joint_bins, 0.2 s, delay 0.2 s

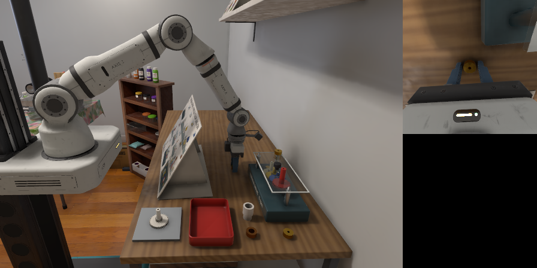R joints -14 56 90 1 33 15, 630 144 814, -1 1 -100, -3 -100 -1, 36. Torso joints 568. Base. Camera 459 -706 1324, 4 92 -39, 100 -4 1

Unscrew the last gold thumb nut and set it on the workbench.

128 126 129 128 129 128 89 128 128 128 128
